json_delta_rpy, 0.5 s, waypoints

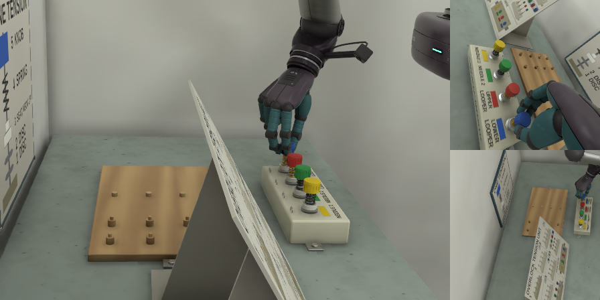R 347 -58 77, 0 1 -100, 63 78 0, 16, tips 15 30 124, 24 61 125, 6 62 125, -9 40 58, -21 41 52. Base. Camera 511 1062 423, -4 -95 -30, -100 3 5

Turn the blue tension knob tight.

{"arm": {"position": {"x": 0.9, "y": -0.9, "z": 0.5}, "rotation": {"roll": -0.5, "pitch": -0.3, "yaw": -69.4}, "grip": 0.02, "thumb": {"thumb_x": 3.0, "thumb_y": 20.9, "thumb_z": -7.0}, "index": {"index_x": -1.9, "index_y": -9.4, "index_z": -3.4}, "middle": {"middle_x": 0.0, "middle_y": -7.3, "middle_z": -3.1}, "ring": {"ring_x": -1.0, "ring_y": 1.6, "ring_z": -1.7}, "little": {"little_x": 0.2, "little_y": 0.3, "little_z": -0.6}}, "base": {"forward": 0.0, "left": -0.5, "turn_left": 0.0}}
